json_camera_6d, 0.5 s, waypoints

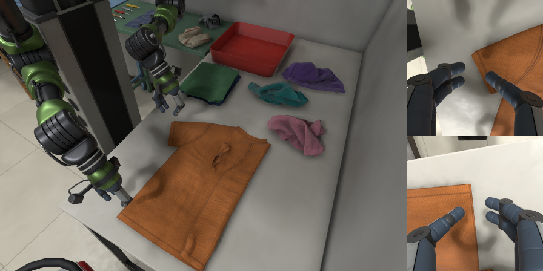R -232 167 644, 0 66 75, -85 -39 34, 30, tips 0 -24 145, 12 23 147, -12 23 147. L -118 -91 847, 0 65 76, 85 40 -34, 29, tips 0 24 145, 12 -23 147, -12 -23 147. Base. Camera 659, 0 -65 -76
{"right": {"position": [-0.232, 0.167, 0.644], "rotation": [-0.523, 0.642, -0.560, -0.852, -0.395, 0.344], "gripper": 0.030, "thumb": [0.000, -0.024, 0.145], "index": [0.012, 0.023, 0.147], "middle": [-0.012, 0.023, 0.147]}, "left": {"position": [-0.118, -0.091, 0.847], "rotation": [0.523, -0.646, 0.556, 0.853, 0.399, -0.338], "gripper": 0.029, "thumb": [0.000, 0.024, 0.145], "index": [0.012, -0.023, 0.147], "middle": [-0.012, -0.023, 0.147]}, "base": [0.000, 0.000, 0.000]}

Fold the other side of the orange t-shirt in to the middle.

{"right": {"position": [-0.207, 0.208, 0.664], "rotation": [-0.523, 0.643, -0.559, -0.852, -0.397, 0.341], "gripper": 0.030, "thumb": [0.000, -0.024, 0.145], "index": [0.012, 0.023, 0.147], "middle": [-0.012, 0.023, 0.146]}, "left": {"position": [-0.097, -0.043, 0.884], "rotation": [0.522, -0.642, 0.561, 0.853, 0.398, -0.338], "gripper": 0.030, "thumb": [0.000, 0.024, 0.145], "index": [0.012, -0.023, 0.147], "middle": [-0.012, -0.023, 0.147]}, "base": [0.000, 0.000, 0.000]}
